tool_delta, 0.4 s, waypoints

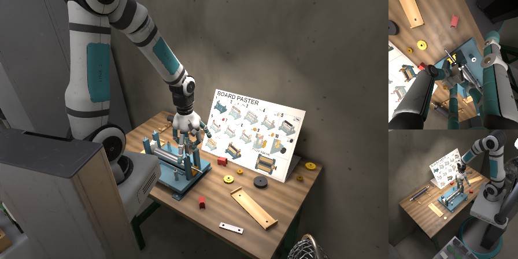R -76 637 845, 0 100 0, -79 0 61, 20, tips 0 -18 146, 95 -31 143, 11 15 146, -10 15 146, -89 -29 145. Base. Camera 841, -5 56 83, 100 9 0

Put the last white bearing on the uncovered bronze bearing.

R499499505501499500485t500511494i506498496m497492496r503490495l500500500 B500500500
